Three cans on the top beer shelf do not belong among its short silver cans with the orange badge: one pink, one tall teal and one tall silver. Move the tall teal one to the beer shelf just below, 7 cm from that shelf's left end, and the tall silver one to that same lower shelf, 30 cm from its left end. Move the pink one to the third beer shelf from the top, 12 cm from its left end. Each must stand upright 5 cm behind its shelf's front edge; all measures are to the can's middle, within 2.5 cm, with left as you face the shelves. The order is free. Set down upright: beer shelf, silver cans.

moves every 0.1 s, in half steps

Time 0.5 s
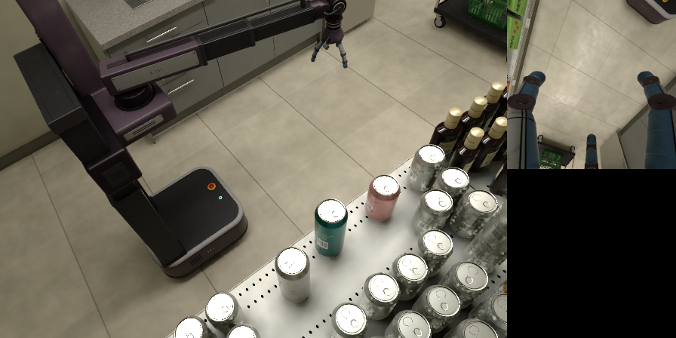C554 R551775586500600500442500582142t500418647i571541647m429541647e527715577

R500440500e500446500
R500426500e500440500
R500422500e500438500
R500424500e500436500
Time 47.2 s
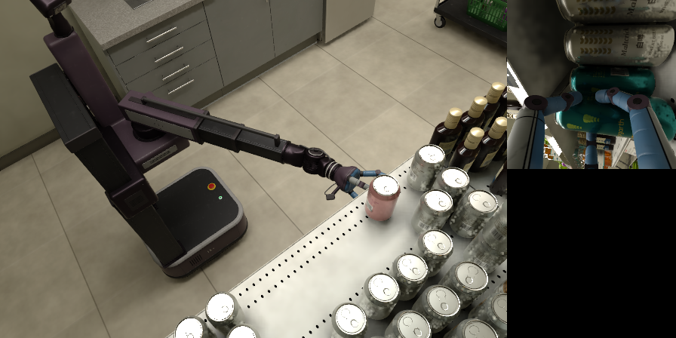C554 R563752395573487433542586528053t500476643i519504642m448530647e495760447

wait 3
R500500500
R500504500
R500506500
R498508500
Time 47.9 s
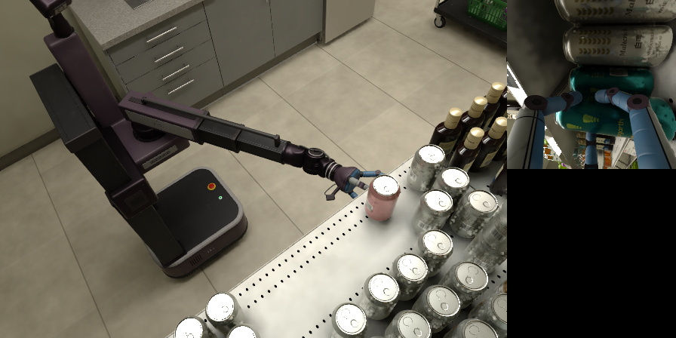C554 R563753395573487433542586528053t500475643i519504642m448529647e495761447

R500496500e500498500
Ri487500494m528486497
hold
Rm527484497
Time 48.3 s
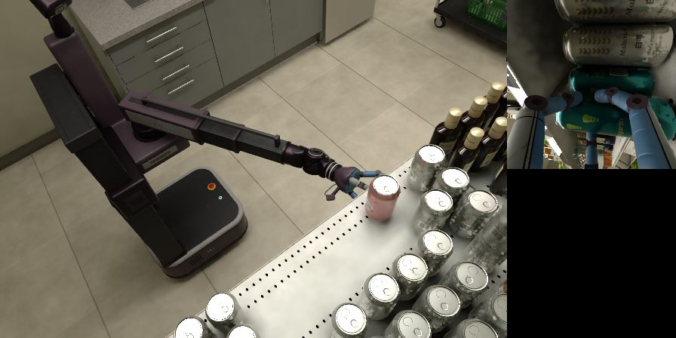C554 R563753395573487433542586528053t500476642i519503642m449531647e495761447

hold
R500500500t500503499i491499496m517488499
Rt500501500i498500500m504497501
Rt500499500i501501500m499500500
Rt500498500m499501500
Rt500498500i502502500m499501500
Rt500497500i503502500m498501500
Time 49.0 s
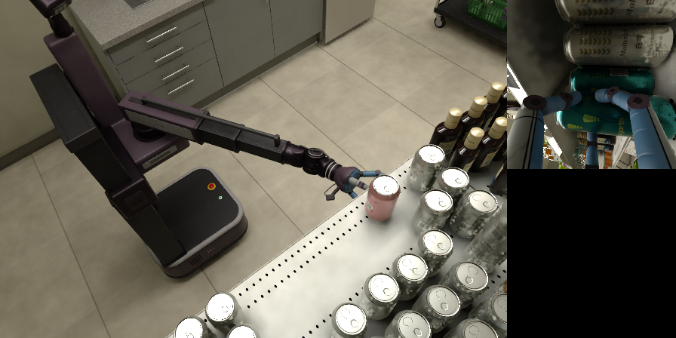C554 R563752395573487433542586529056t500474643i520504642m447532647e495760447

Rt500488502i509507502m494503500
Rt500474503i519516504m489505500
Rt500465502i526521504m486507500
Rt500471501i526520502m488506500
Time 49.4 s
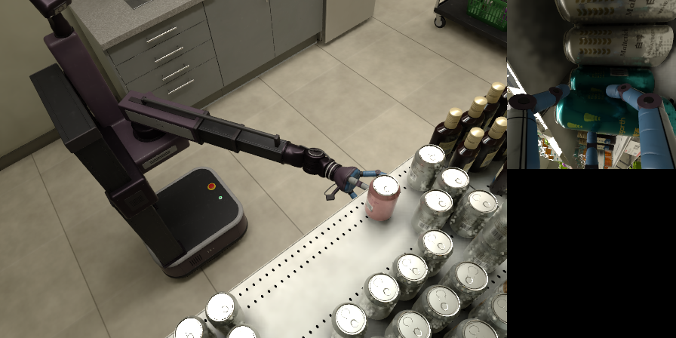C554 R563752395573487433542586529095t500449646i537518646m436538647e495760447

Rt500481500i522516500
Rt500490501i516511500
hold
hold
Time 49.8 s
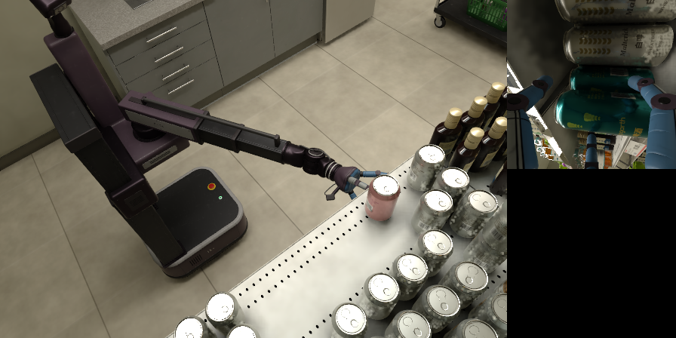C554 R563752395573487433542586529133t500429647i560534647m429541647e495760447

hold
hold
R496500504
R486500512
R472500526
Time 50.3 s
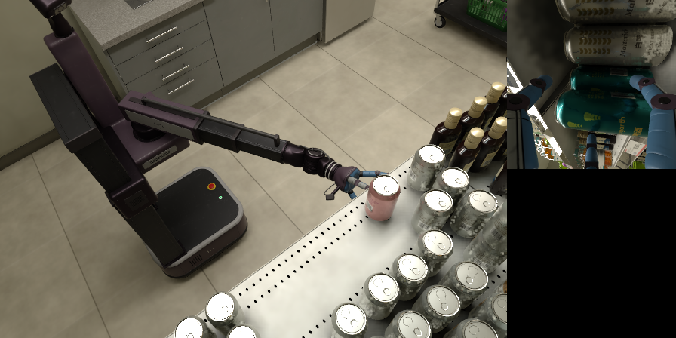C554 R562752395573487433542586529134t500429647i561535647m429541647e495760447

R453500543
R433502557m501499500
R415504565502502502500m502498500
R401512561504504504500m503498500
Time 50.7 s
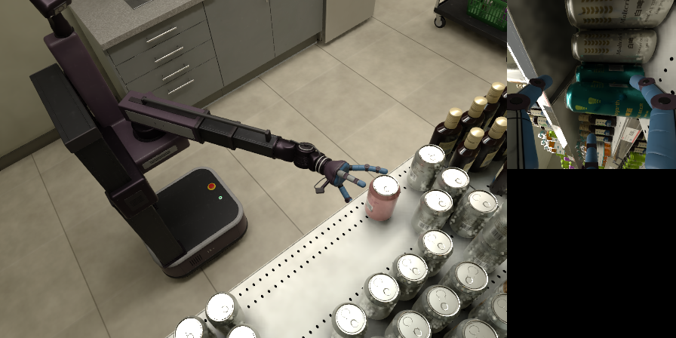C554 R554753403573487433542586529133t500429647i561535647m431540647e486760455

R389524540510510508500m503498500
R386538512514514512500m503498500
R386552478518520516500m503498500
R393560454522522520500m503498500
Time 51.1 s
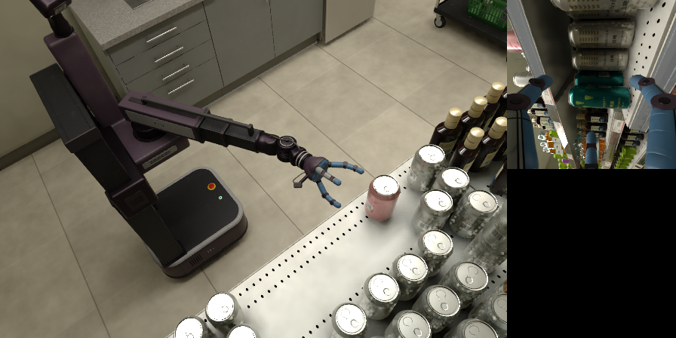C554 R536757406569495428539587531129t500429647i561535647m435538647e471760461

R403562445522522520500m503498499
R415558443522522518500
R433548453518518514500
R451536465514514510500
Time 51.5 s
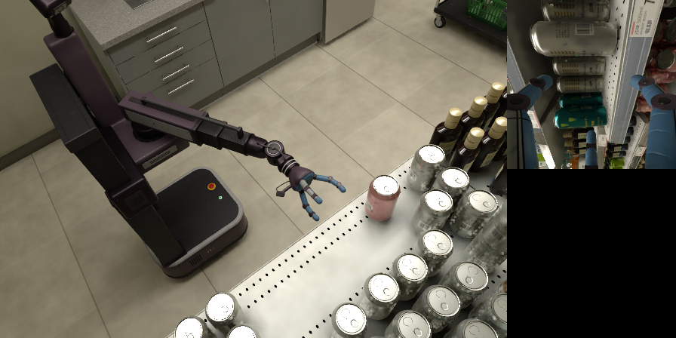C554 R522766398560509421535586537127t500429647i561535647m438536647e463760458

R470522480
hold
hold
hold
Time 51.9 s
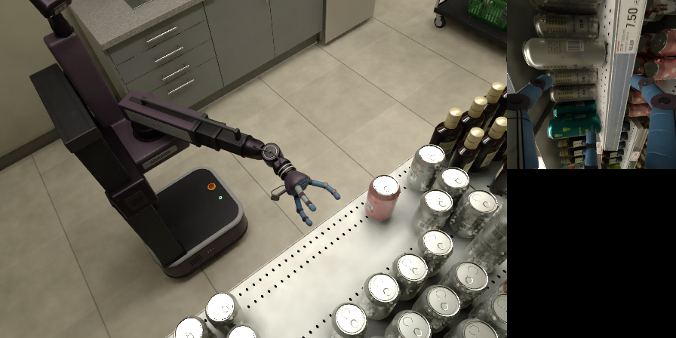C554 R518769395557514419534586539127t500429647i561535647m438536647e461760457

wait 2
R500498500
R500492500e500492500
R500482500e500482500
R500470500e500468500
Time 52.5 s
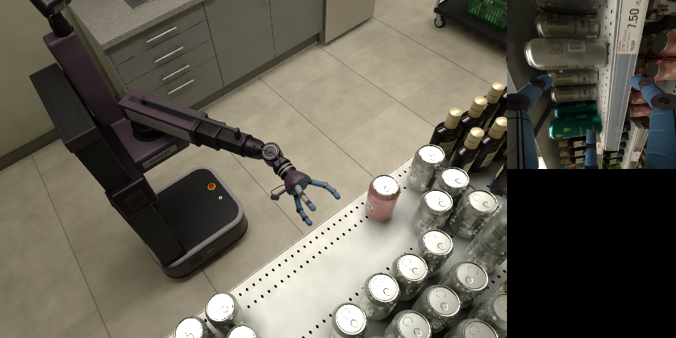C554 R518768395557514419534586539127t500429647i561535647m438536647e461760457

R500458500e500458500
R500448500e500450500
R500438500e500444500
R500428500e500440502
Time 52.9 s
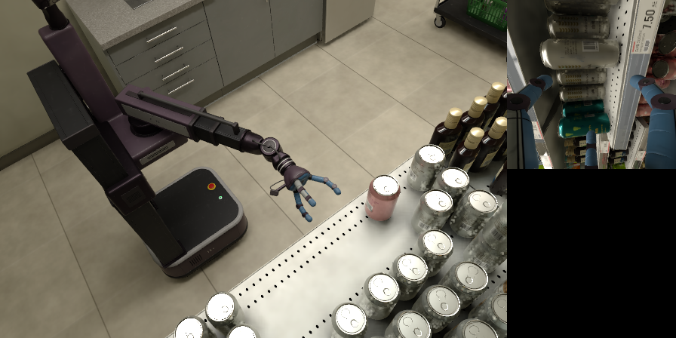C554 R518760395557514419534586538127t500429647i561535647m438536647e461753457

R500424500e500438502
R500426500e500436502
R500430502e500436500
R500430500e500436500
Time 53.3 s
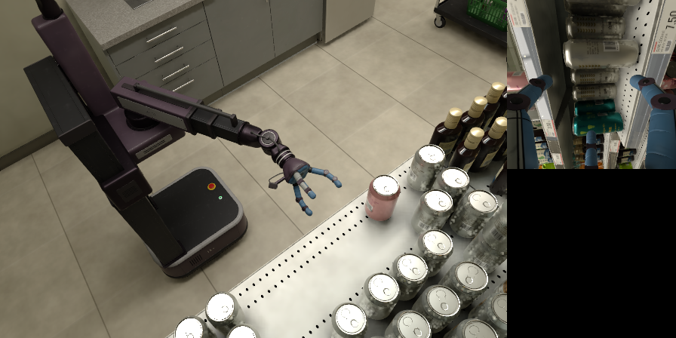C554 R518749395557512419535586538127t500429647i561535647m438536647e461743457

R500432500e500436500
R500432500e500436500
R500432500e500436500
R500432500e500436500
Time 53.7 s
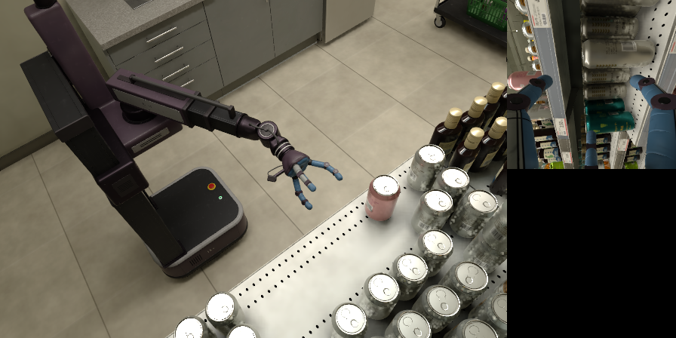C554 R518739395557512419535586538127t500429647i561535647m438536647e461733457

R500432500e500436500
R500432500e500436500
R500432500e500436500
R500430500e500436500
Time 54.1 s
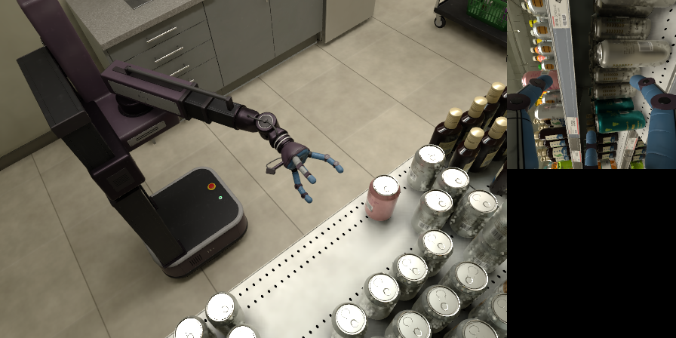C554 R518729395557512419535586538127t500429647i561535647m438536647e461723457

R500430500e500436500
R500432500e500436500
R500430500e500436500
R500432500e500436500
